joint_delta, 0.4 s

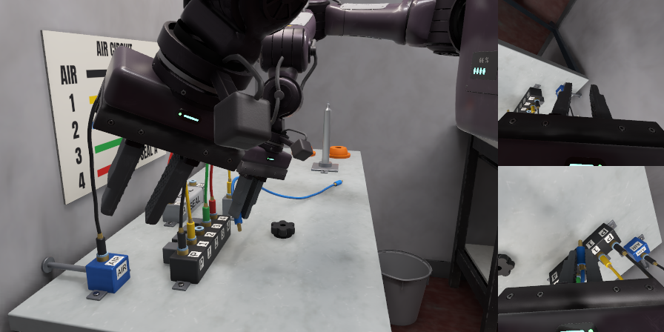R joints 98 36 -109 111 -66 -18 -143, 499 -110 106, 35 4 -94, 75 58 31, 12. L joints 115 54 -113 101 -53 3 -116, 607 204 240, 47 -27 -84, 87 31 39, 27. Torso joints 744. Base. Camera 532 527 356, -7 -96 -26, -100 8 -1

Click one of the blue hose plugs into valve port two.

R528427458441454445413488 L483685517625525513557500 B500500500
